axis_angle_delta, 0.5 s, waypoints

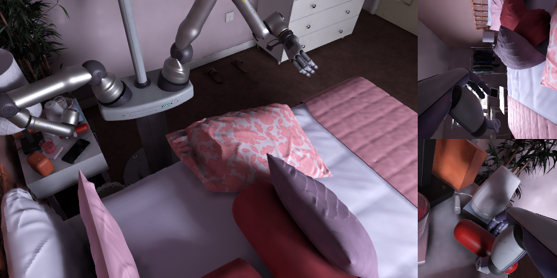R -39 -418 24, -5 -3 -100, -99 -16 6, 54, tips 17 18 136, 26 89 138, 6 89 137, -15 89 134. L 442 637 470, 55 60 -58, -83 51 -25, 56, tips 17 -15 137, 26 -88 137, 5 -88 138, -15 -88 133. Camera 1262 -139 1264, -60 24 -77, 37 93 -1

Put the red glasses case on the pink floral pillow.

right position: 0.5 0.1 2.5; rotation: 0.00 -0.99 -0.13 0.1; gripper: 3.8; thumb: 0.1 1.7 -0.3; index: -0.1 -1.2 -0.1; middle: 0.0 -0.7 -0.1; ring: 0.0 -0.4 -0.1
left position: 0.0 0.0 0.0; rotation: -0.91 0.41 0.04 0.7; gripper: 5.6; thumb: 0.0 0.1 0.0; index: 0.0 0.0 0.0; middle: 0.0 -0.1 0.0; ring: 0.0 0.1 0.1
